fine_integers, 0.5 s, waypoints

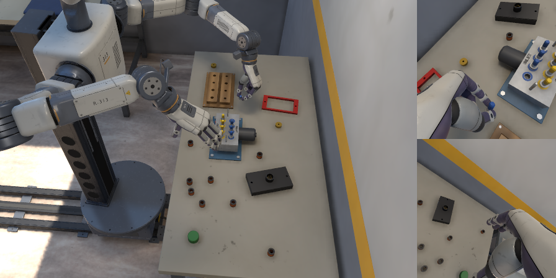R 487 -320 371, 0 0 -100, 100 0 0, 96, tips 15 -12 123, 21 106 124, 4 106 125, -13 107 122, -28 104 102. L 578 151 95, -43 -17 -89, -83 46 31, 0, tips 15 -37 124, 16 -59 125, 7 -44 65, -10 -42 58, -21 -41 53. Base. Camera 628 -946 1144, -11 63 -77, 99 17 0
48748,-31966,37149,-22201,-22220,3,9600,1493,-1204,12306,2112,10564,12424,394,10632,12533,-1255,10668,12163,-2815,10435,10223,57838,15113,9461,14218,-22616,-1224,0,1516,-3736,12436,1563,-5941,12522,680,-4412,6536,-998,-4175,5832,-2137,-4052,5288,0,0,0

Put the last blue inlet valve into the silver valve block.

48771,-31976,37168,-22203,-22220,-8,9600,1492,-1200,12307,2112,10562,12425,393,10631,12533,-1256,10666,12164,-2815,10434,10224,56963,9059,11372,10080,-22313,1446,0,1584,-4254,12296,1663,-5441,12422,680,-4412,6636,-1009,-4178,5808,-2098,-4053,5300,-23,-3,2
